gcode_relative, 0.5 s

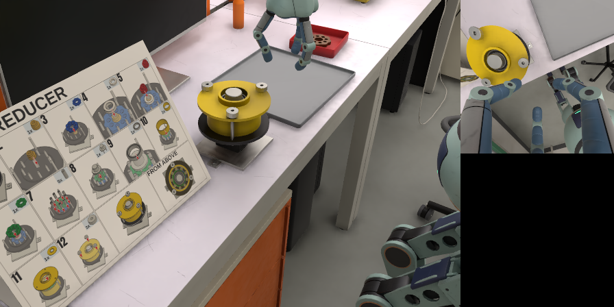R 374 108 213, 1 0 -100, -84 -54 -1, 60, tips 0 -38 147, 33 19 147, -33 19 147. Base. Camera -3 918 657, 42 -67 -61, -85 -53 0

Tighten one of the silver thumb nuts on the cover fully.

G91 G1 X-33.7 Y-8.3 Z23.1 A0.0 B0.0 C0.0 S59.5
